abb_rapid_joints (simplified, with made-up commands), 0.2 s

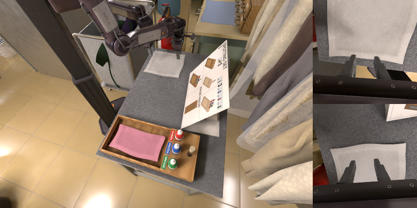R joints 8 -1 -13 78 0 -78 56, 508 -139 93, 12 1 -99, -69 -72 -9, 41. L joints 12 11 -49 85 -45 -75 50, 368 -5 83, 12 0 -99, -68 -72 -9, 41. Torso joints 945. Base. Camera 49 -808 701, 20 52 -83, 90 -44 -6
T_ROB_R: MoveAbsJ [7.7,-0.6,-12.8,77.8,0.4,-78.2,56.2], v10, fine, tool0;
T_ROB_R: g_MoveTo 41.2;
T_ROB_L: MoveAbsJ [11.7,11.1,-49.2,84.9,-45.3,-75.2,50.1], v10, fine, tool0;
T_ROB_L: g_MoveTo 41.1;
Set_torso [945.0];
Set_base [0.0,0.0,0.0];

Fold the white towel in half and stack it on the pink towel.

T_ROB_R: MoveAbsJ [12.1,-2.0,-12.3,66.4,0.3,-75.1,55.7], v300, fine, tool0;
T_ROB_L: MoveAbsJ [12.7,9.0,-48.2,77.5,-45.1,-71.6,47.9], v150, fine, tool0;
